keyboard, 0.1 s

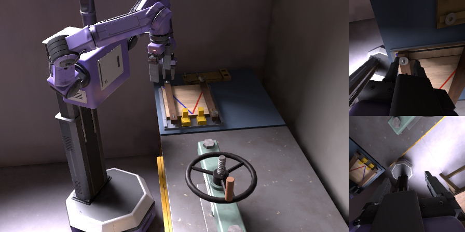R -59 648 1217, 0 100 0, -40 0 -92, 94. L -50 1090 1989, 0 100 0, 98 0 -20, 41. Base. Camera 1197, -1 57 82, 100 1 0

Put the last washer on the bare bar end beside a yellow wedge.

L> d21 w16 e2
